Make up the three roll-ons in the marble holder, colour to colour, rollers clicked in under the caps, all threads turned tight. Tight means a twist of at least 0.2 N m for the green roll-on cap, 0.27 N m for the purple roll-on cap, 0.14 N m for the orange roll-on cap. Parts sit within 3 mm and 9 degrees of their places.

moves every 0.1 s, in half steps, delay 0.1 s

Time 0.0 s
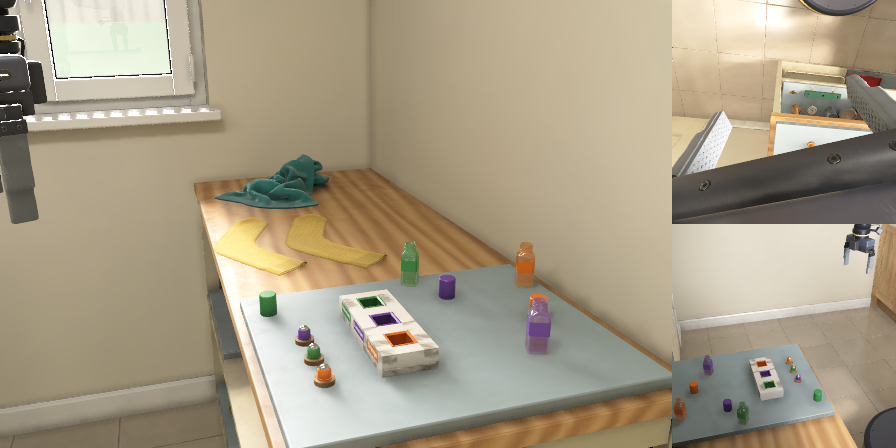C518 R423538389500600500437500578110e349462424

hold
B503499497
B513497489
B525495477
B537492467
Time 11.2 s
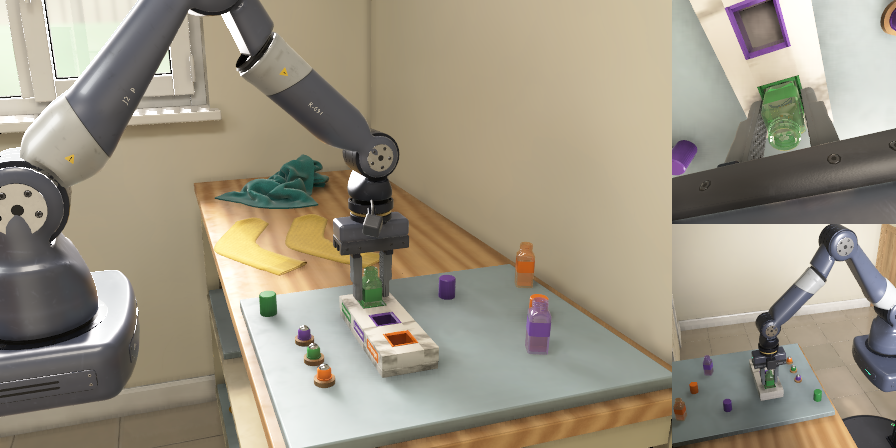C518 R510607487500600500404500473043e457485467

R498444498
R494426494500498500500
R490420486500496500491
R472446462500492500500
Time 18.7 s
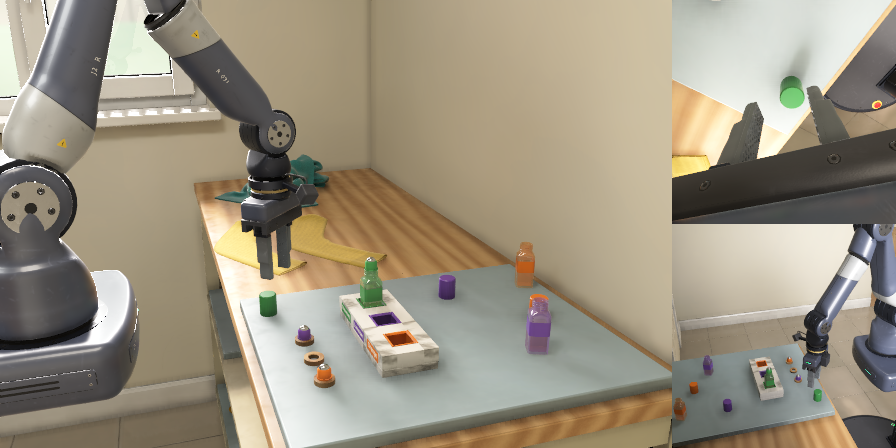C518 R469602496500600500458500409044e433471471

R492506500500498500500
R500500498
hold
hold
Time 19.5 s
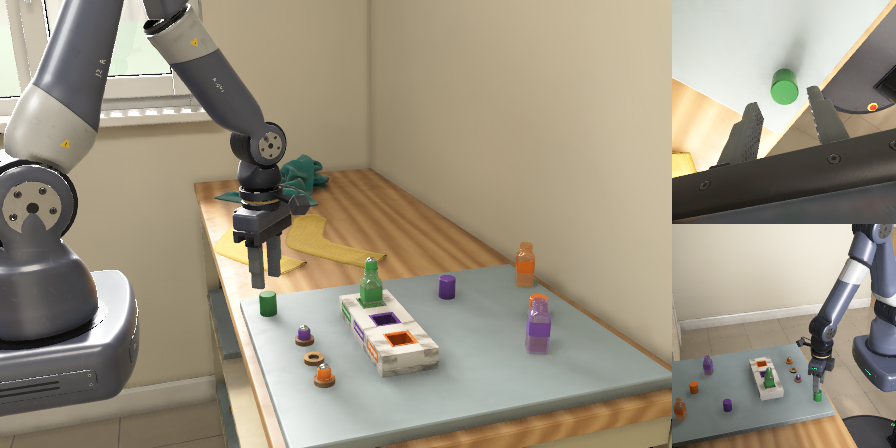C518 R467604497500600500460500408044e433471472

hold
hold
R500512498
R500526496
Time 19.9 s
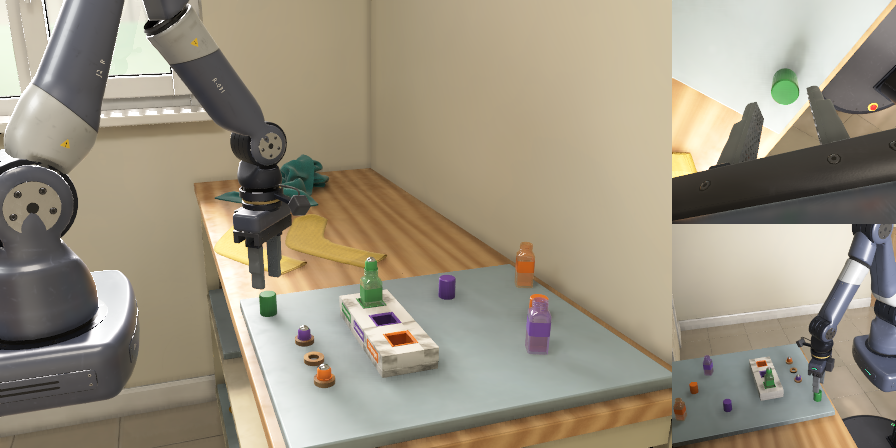C518 R467604497500600500460500408044e434471472

R498534496
R498534498
R500532500
R500528500
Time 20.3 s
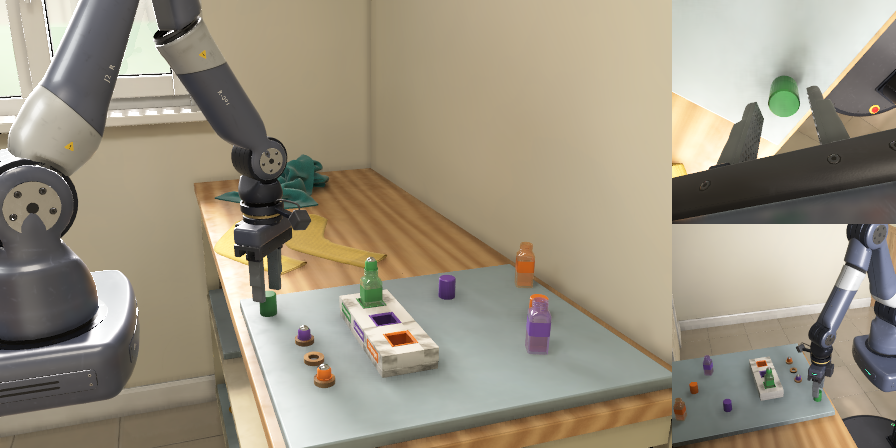C518 R467611497500600500460500408044e440476476

R500522498
R498514498502500500460
R500506498502500500460
R500500498500500500460
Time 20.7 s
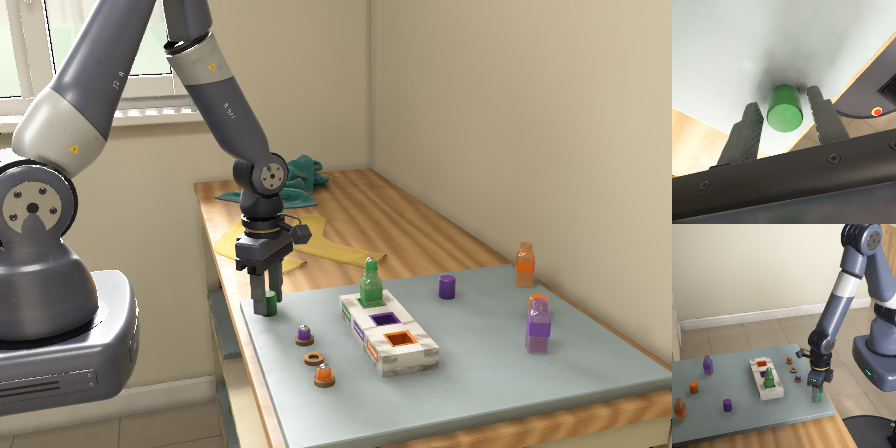C518 R467616497500600501460501408039e442478478

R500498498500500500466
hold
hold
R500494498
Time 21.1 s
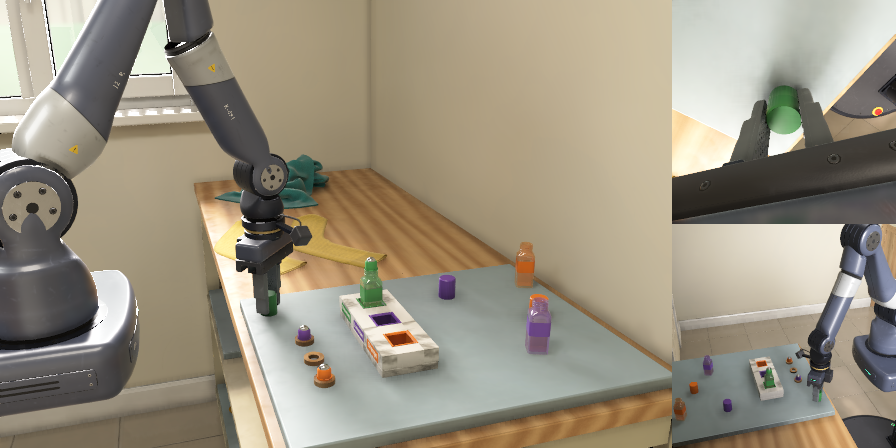C518 R467616497500600501460500408028e442478478

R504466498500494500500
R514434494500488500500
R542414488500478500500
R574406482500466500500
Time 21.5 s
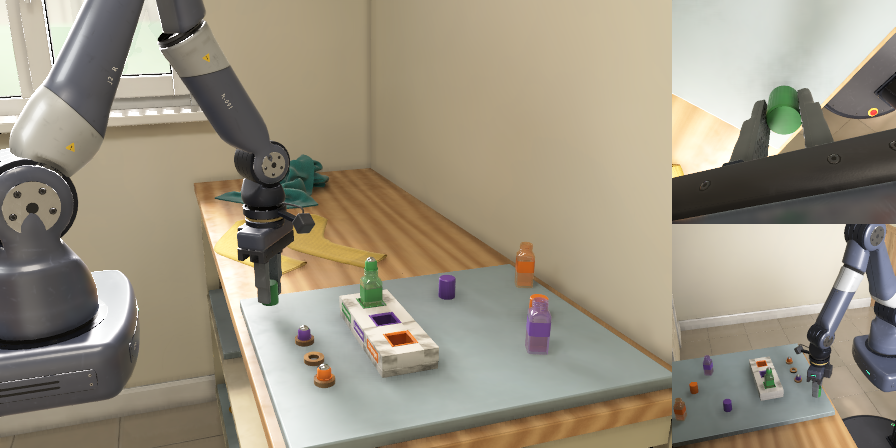C518 R469606496500600501466501406029e436472471

R596412477498462500500
R608424473498462498500
R616438471500462498500
R618452473500462500500
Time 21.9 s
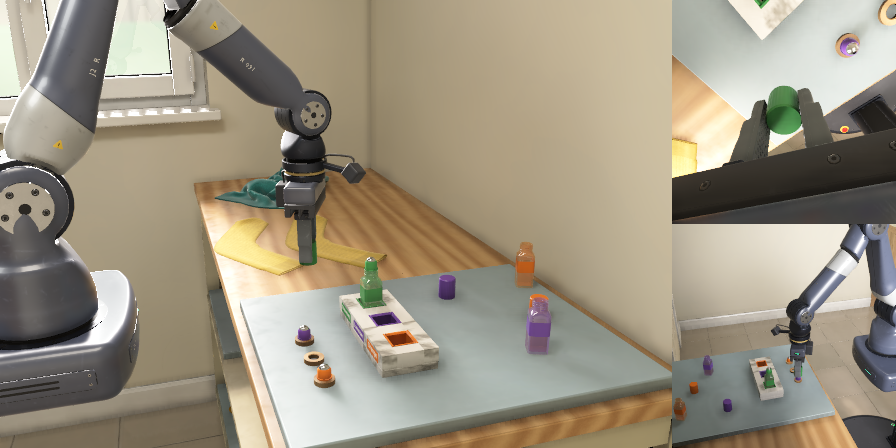C518 R488590492500600500490500400028e436470465

R594478477500470500500
R564502484500478498500
R534508492500488498500
hold
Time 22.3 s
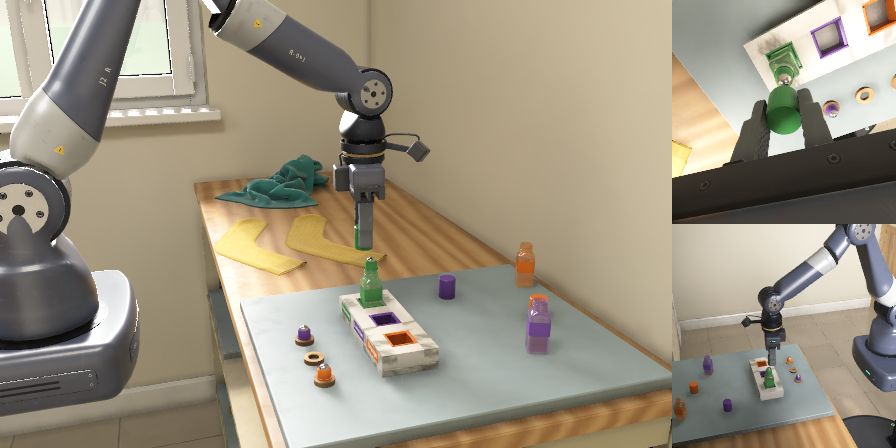C518 R509585488500600501514501401028e446476463

hold
hold
hold
hold
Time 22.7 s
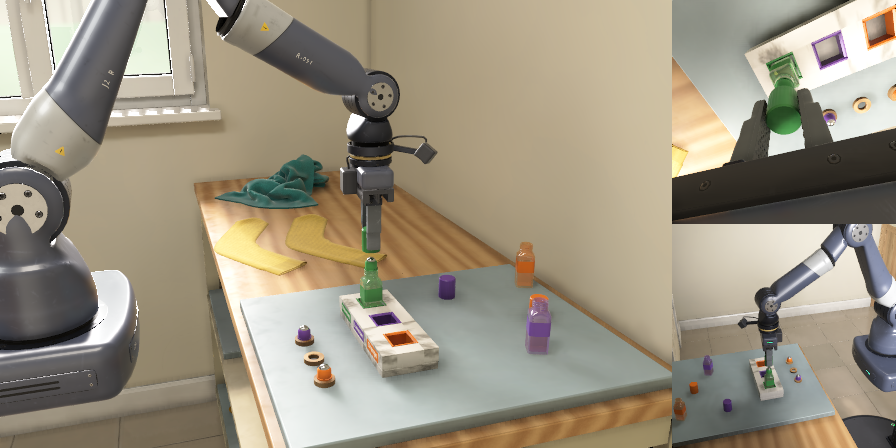C518 R510585488500600500515500401028e446476463

hold
hold
R498508498
R498516498
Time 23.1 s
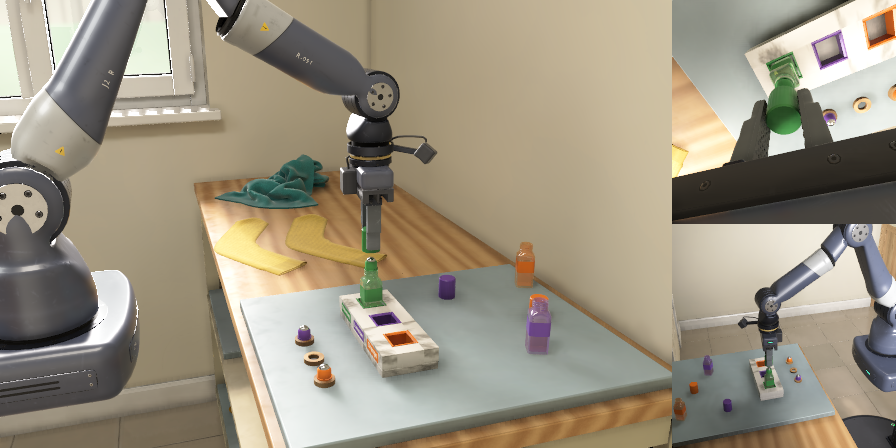C518 R510585488500600501515500401028e447476464

R498524498
R500528500
R500526500
R498522498
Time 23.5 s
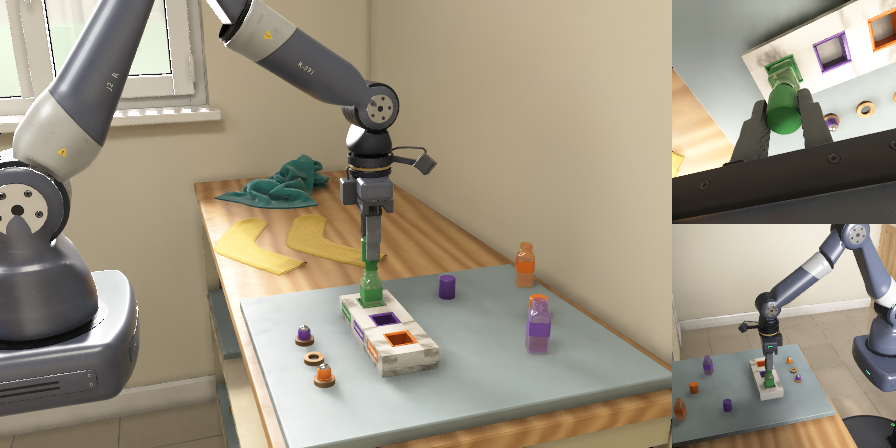C518 R510591488500600500515500401028e449478465

R498514498
R498508498500508500500
R498504498500550500500
R498502498500594500500
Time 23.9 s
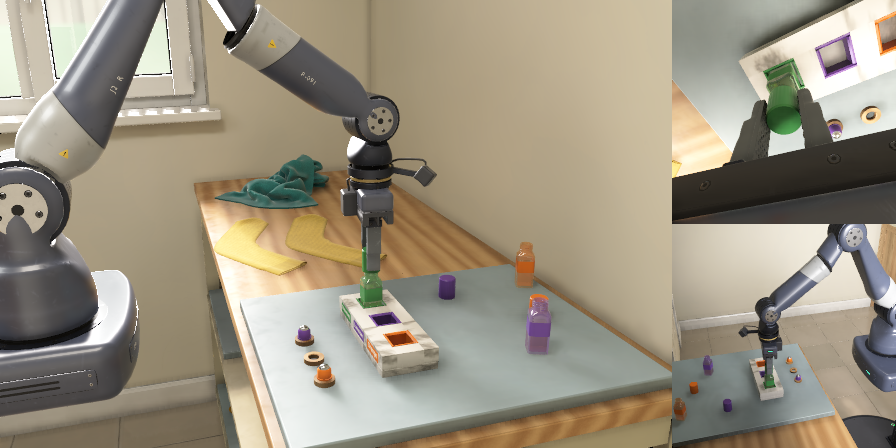C518 R510594488500600500508500400028e451479465

R500500498500614500500
R500500498500618500500
R498498498500618500500
R498498498500618500500
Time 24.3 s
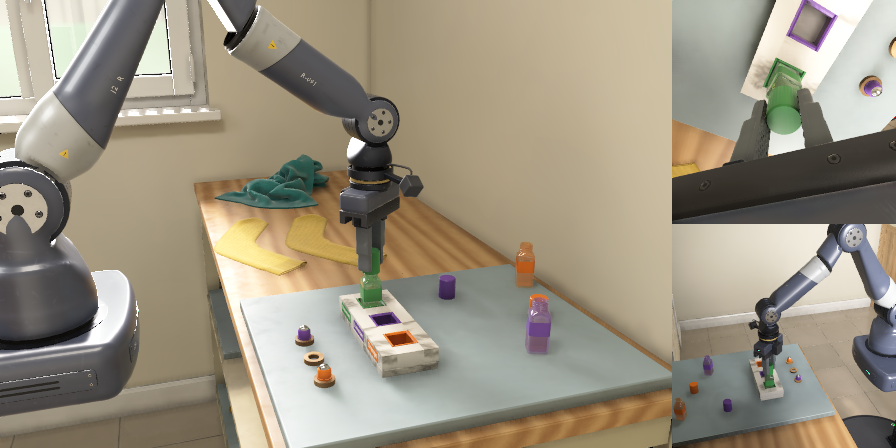C518 R510594488500600500439500421028e451479465

R498498498500618500500
R498498498500620500500
R498498498500620500500
R498498498500618500500
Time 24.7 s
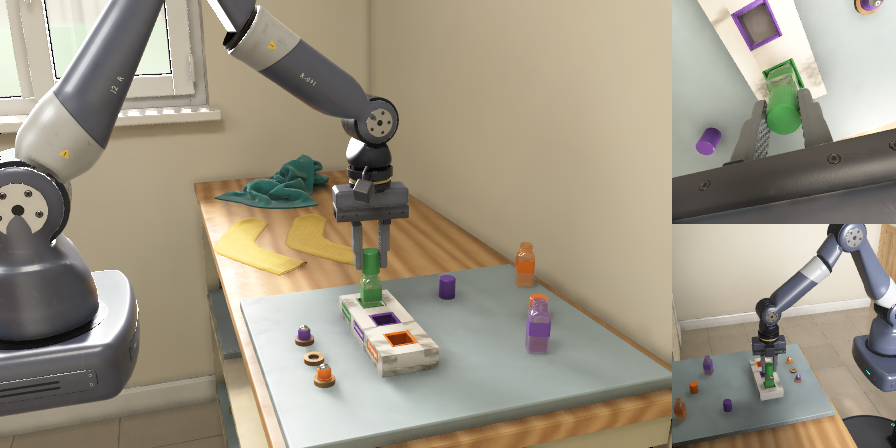C518 R510594488500600500400500510028e450479465

R498498498500618502500
R498498498500620502500
R496498498500618500500
R496498500500618500500
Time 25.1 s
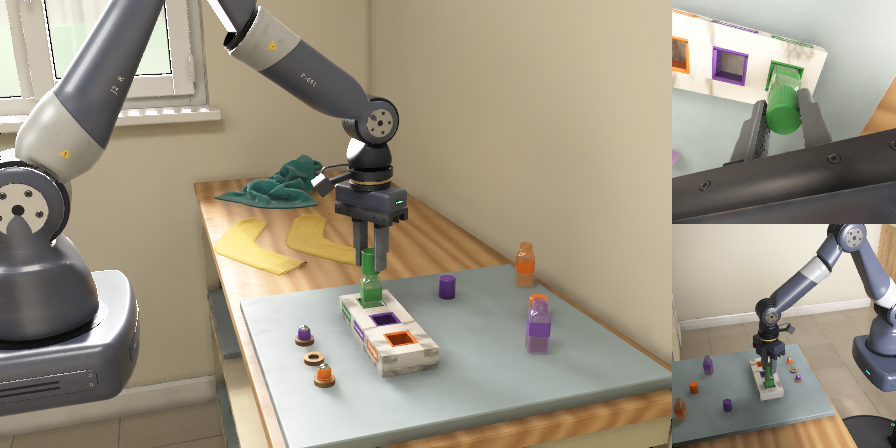C518 R510594488500600500445500584028e450479465

R496498500502618502500
R498498500502618502500
R498498500502620502500
R498498500502618502500
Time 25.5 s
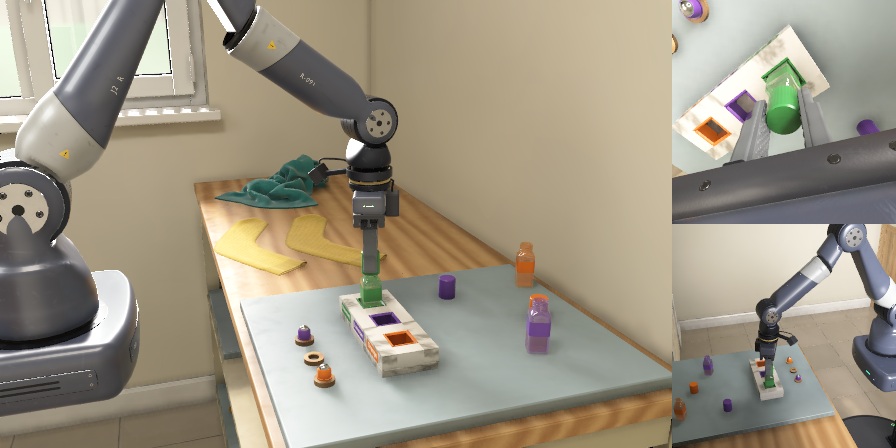C518 R510595488500600500530500595028e451479465

R498498500502618500500
R498498500502620500500
R498498500502620500500
R498498500502618500500
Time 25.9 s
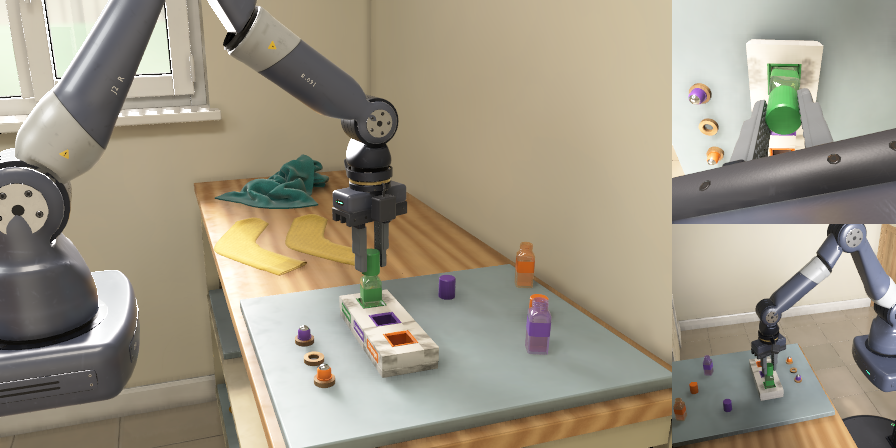C518 R510595488500600500589500546028e451479465

R498498500502618500500
R498498500502616500500
R500498500502608500500
R500498500502592500500
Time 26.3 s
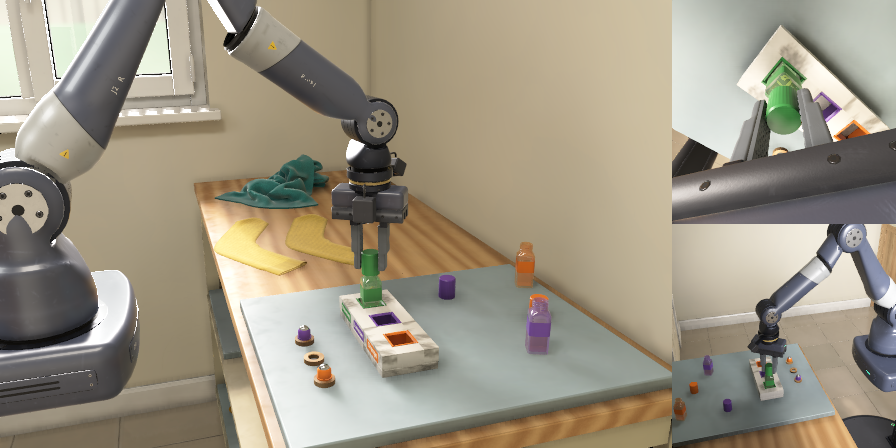C518 R510595488500600500587500451028e451479465

R500498500502570500500
R500498500502548500510
R498498500502526500509
hold
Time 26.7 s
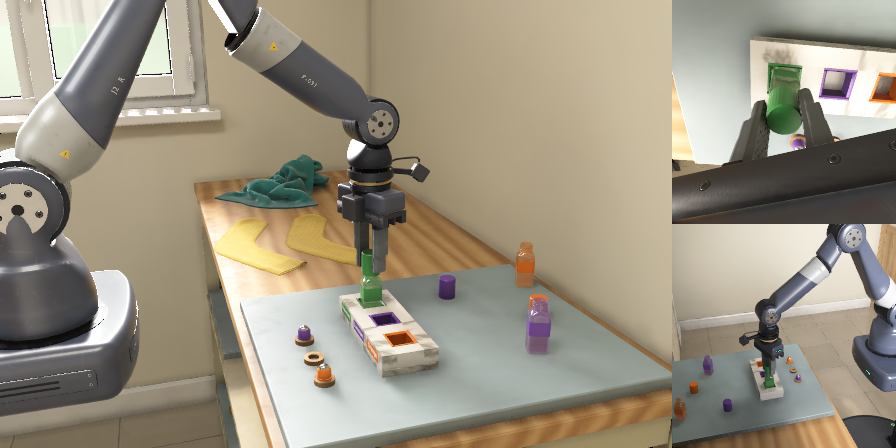C518 R510595488500600500558500419034e451480465

R498498498
R500498498500492500500
R500498498500450498500
R498500498500404498500
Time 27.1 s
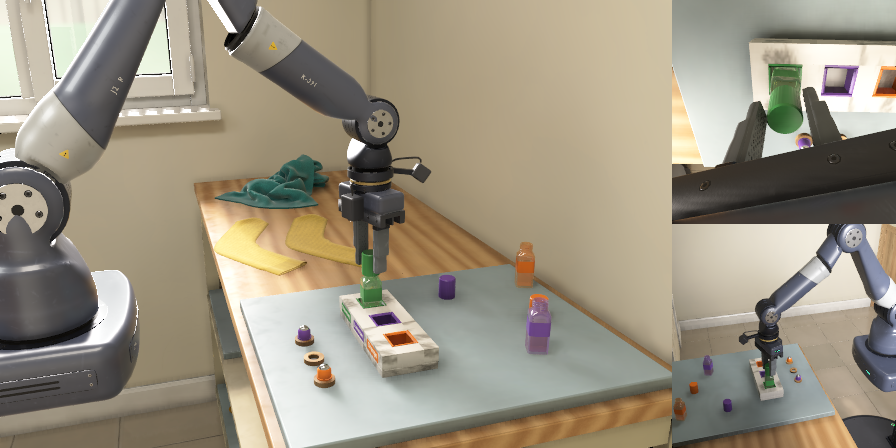C518 R510595488500600500556501417037e451480465

R498500498500384500500
R498498500500380500500
R498498498500382498500
R498498498500380498500
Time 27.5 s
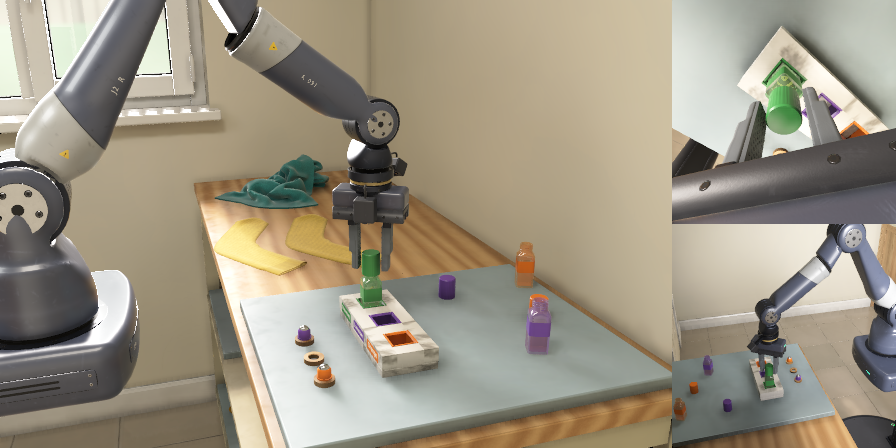C518 R510595488500600501600500493037e451479465

R498498498498380500500
R500500500498382500500
R498500500500382500500
R498498498500382500500
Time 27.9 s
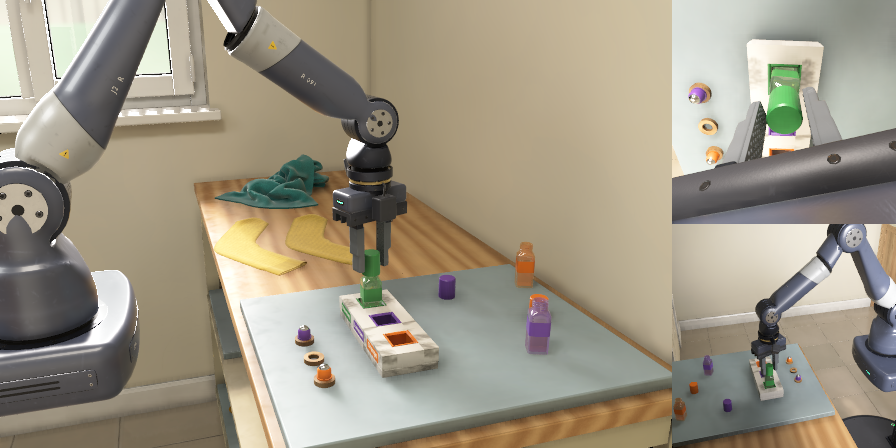C518 R510595488500600500576500565037e451480465

R498498498500382500500
R498498498500382500500
R498498498500382500500
R500498498500382500500
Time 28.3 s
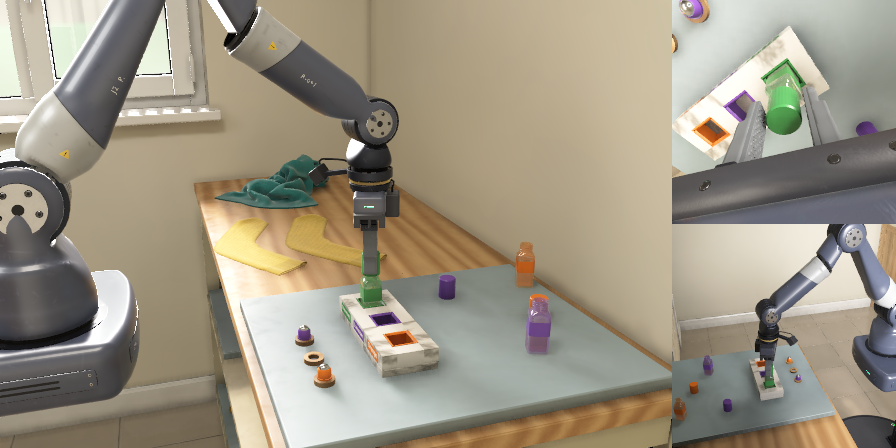C518 R510595488500600500497500600037e451479465

R500500498500382500500
R498500498500380498500
R498498500500380498500
R498498500500390500500
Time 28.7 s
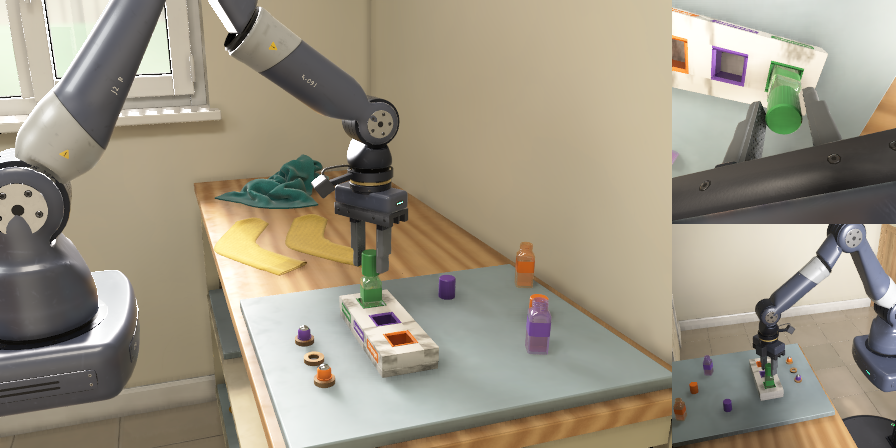C518 R510595488500600500420500560037e451479465

R500500498500432500500
R498500498500476500500
R498498498
hold
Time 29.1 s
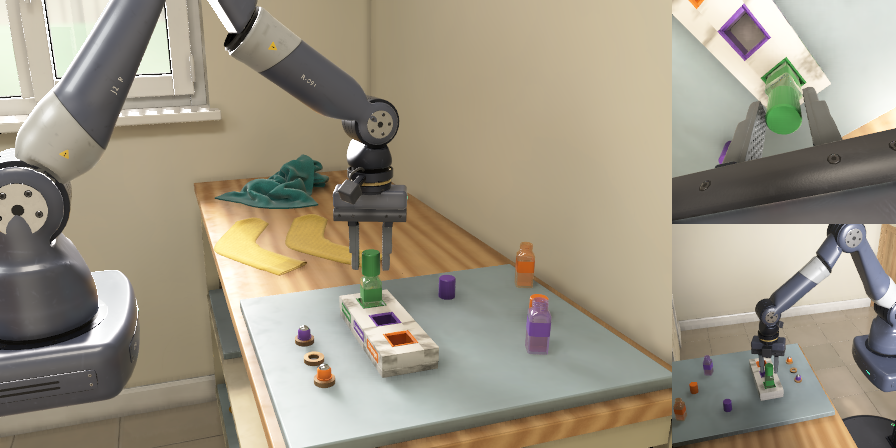C518 R510595488500600500401500511037e451479465

hold
hold
R498498500500504500463
R498498500500514500500
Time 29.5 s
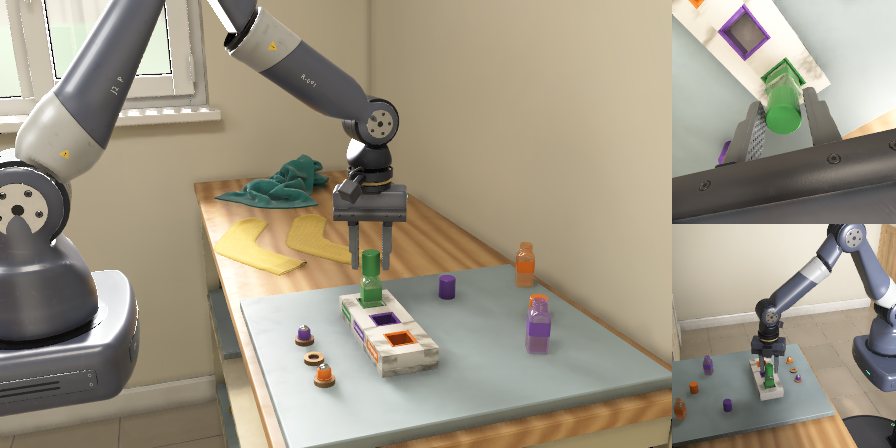C518 R510595488500600500401500512036e451479465

R498500498500554500500
R498500498500596500500
R498500498500616500500
R498500498500618500500
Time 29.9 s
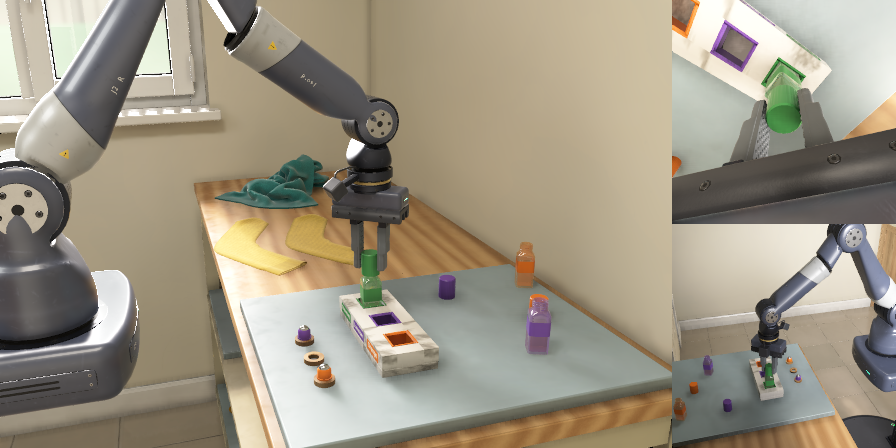C518 R510595488500600500418500558028e451479465

R498500498500618500500
R498500498500620502500
R498500498500620502500
R498500498500618502500
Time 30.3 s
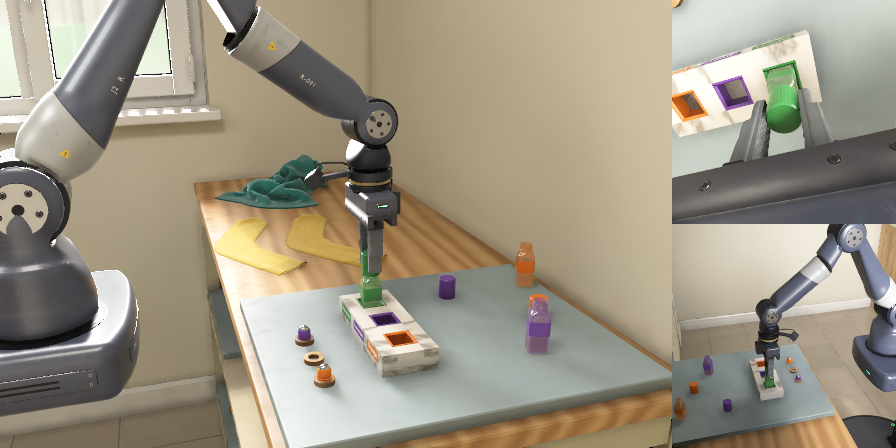C518 R510595488500600500494500600028e451479465

R496500498500618500500
R496500498500618500500
R496500498502620502500
R498500500502618502500
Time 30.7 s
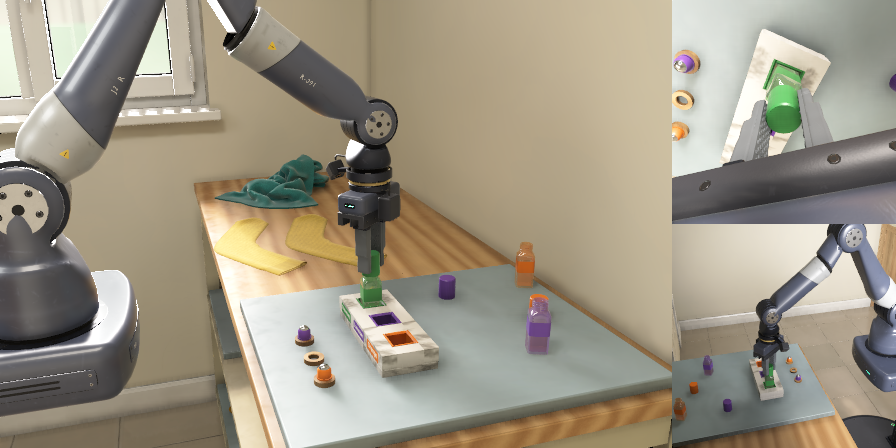C518 R510595488501600500574499567028e451479465

R498500500502618502500
R498500500502618502500
R498500500502620502500
R498500500502616502500
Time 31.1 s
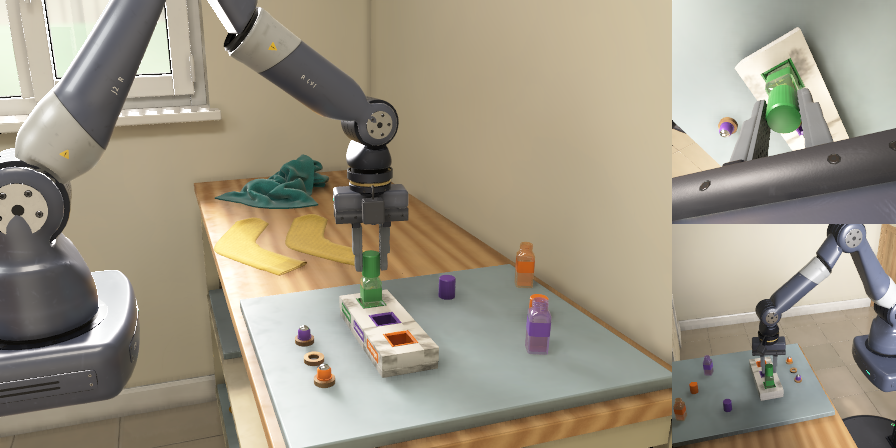C518 R510595487500600500599500484028e451480465

R498500500502602500500
R498500500502584500500
R498500500502562500500
R498500500502544500510
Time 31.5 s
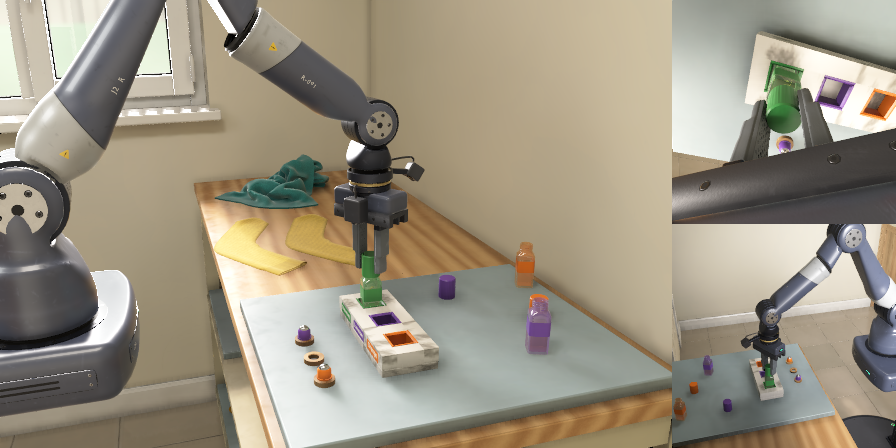C518 R510595487500600500569500428028e451480465

R498500500502524500509
hold
hold
R500498500500490500500
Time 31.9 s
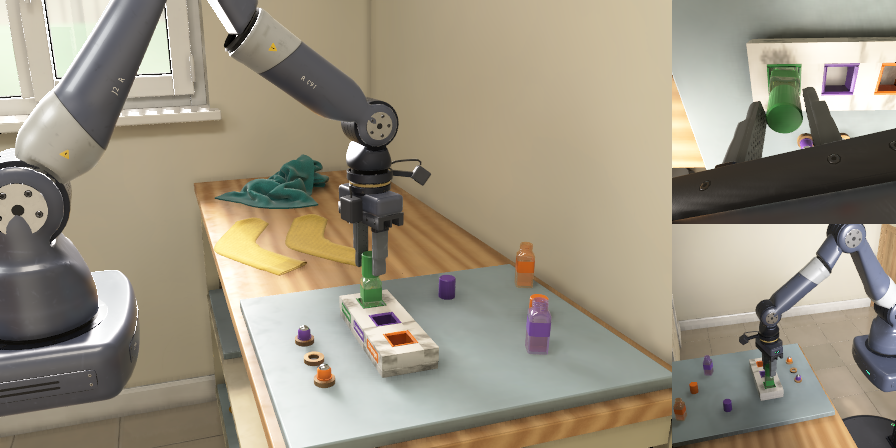C518 R510595488500600500552500415037e451480465

R500498500500450500500
R498498498500406500500
R498498498500384500500
R498498498500382498500
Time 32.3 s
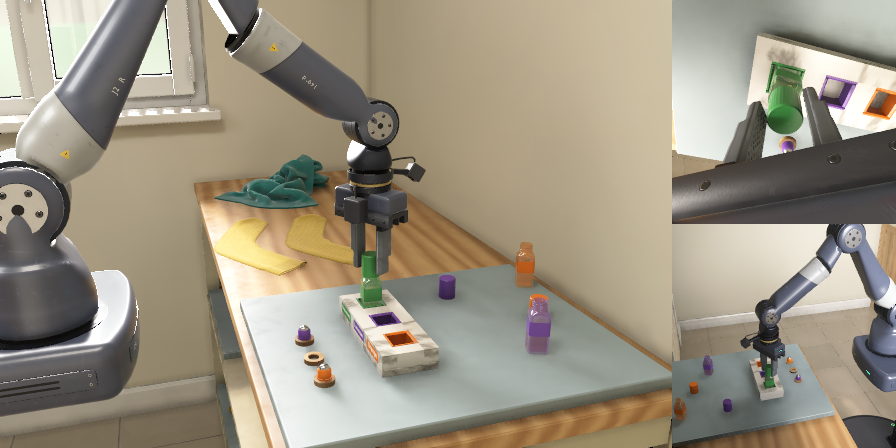C518 R510595488500600500585500448037e451480465

R498498498500380498500
R498498498500380500500
R500500500500380500500
R500500500500382500500
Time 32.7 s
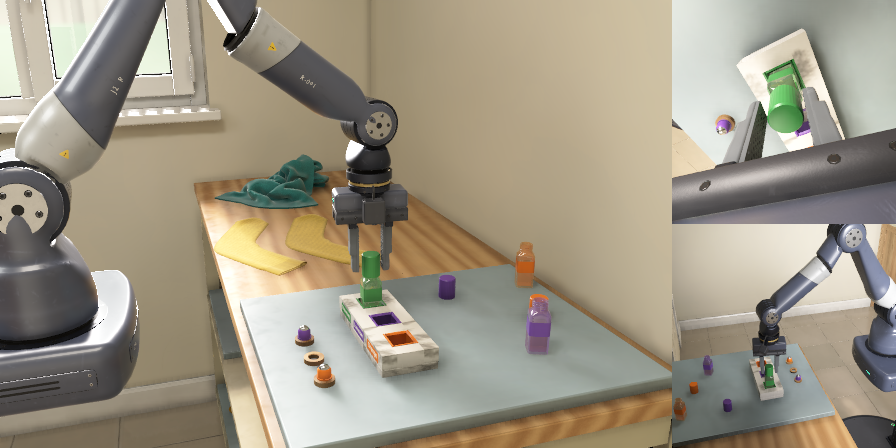C518 R510595488500600500597500524037e451480465

R498498498500382500500
R498498498500380500500
R498498498500380498500
R500500498500382498500
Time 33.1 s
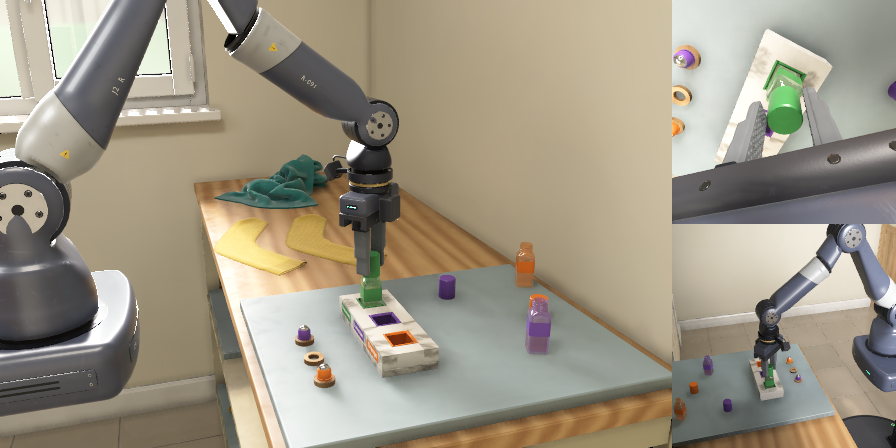C518 R510595488500600500532500595037e451480465

R500498498500382500500
R500498500500390500463
R498498500500434500500
R498500498500490500500
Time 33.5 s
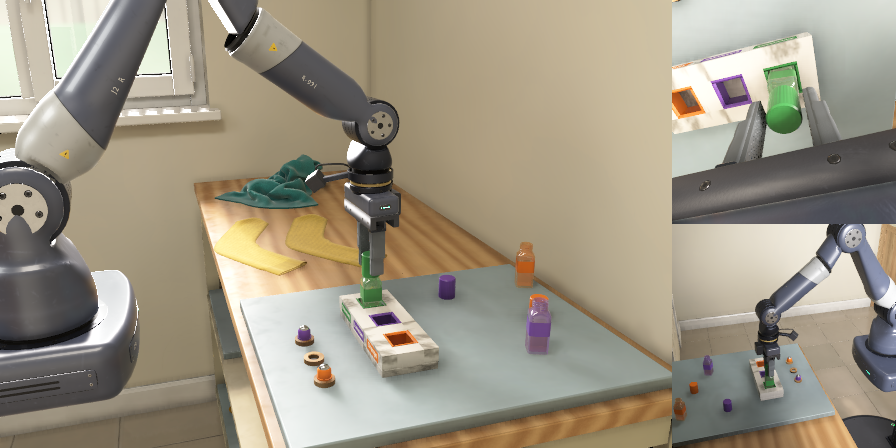C518 R510595488500600501453499588029e451480465

R498500498500552500500
R498500498500596500500
R498500498500616500500
R498500498500618500500
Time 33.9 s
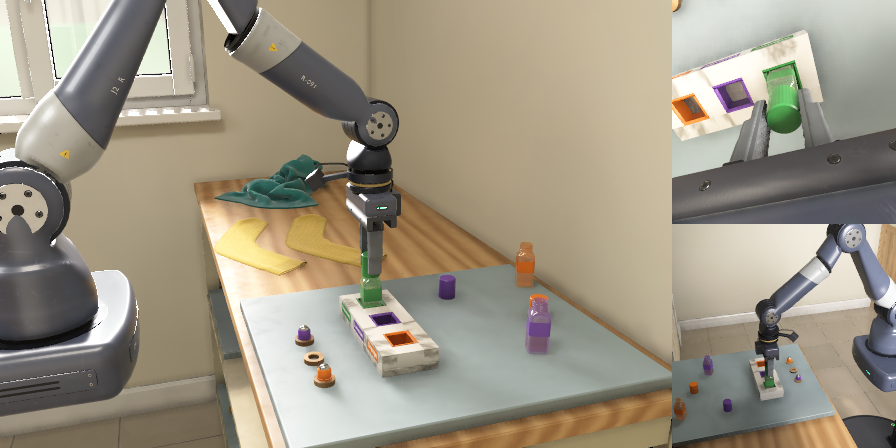C518 R510595488500600500485500599028e451480465

R498500498500618502500
R498500498500618502500
R496500500500620502500
R496500500500620500500
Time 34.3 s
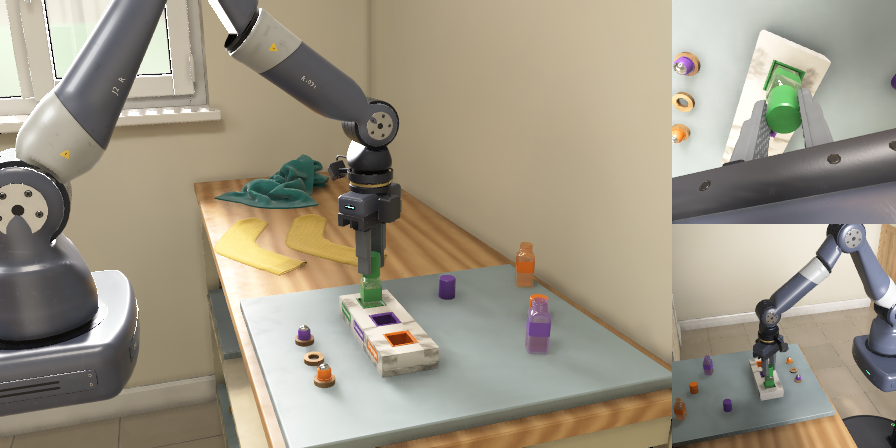C518 R510595488500600500575500566028e451480465

R496500500502620500500
R498500500502618502500
R498500500502604502500
R498500500502586502500
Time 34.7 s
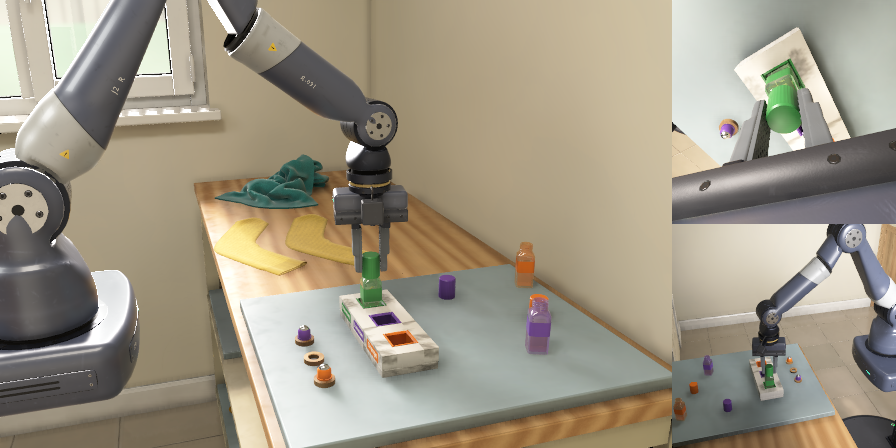C518 R510596488500600499599500484028e451480466

R498500500502566500500
R498500500502552500500
R498500500502538500500
R498500500502528500500
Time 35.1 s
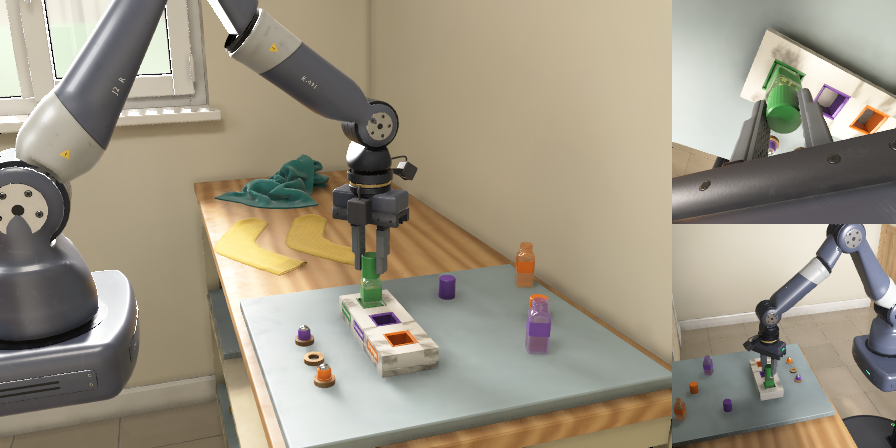C518 R510596487500600499581499442028e451480466

R498500500502516500500
hold
hold
R498500500502502500513
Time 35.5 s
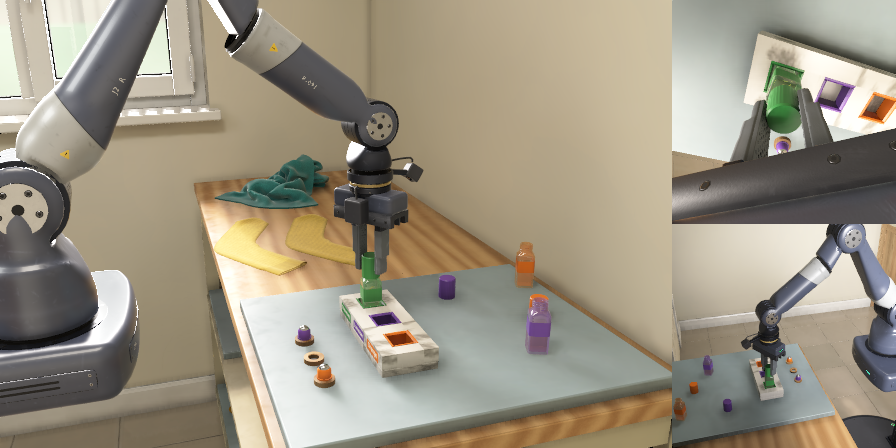C518 R510596487500600499576499435028e451480466

hold
hold
hold
R498494498502500500507
